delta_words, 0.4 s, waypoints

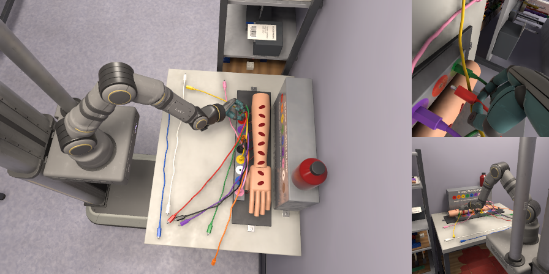R 142 990 464, 85 48 -22, 25 0 97, 0, tips 14 31 90, 16 45 91, 6 38 53. Base. Camera 1901, -1 94 35, 100 1 0

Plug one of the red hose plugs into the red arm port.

R right 5 down 5 near 1 tipaway 0t501504498i501496498m500500500 B500500500
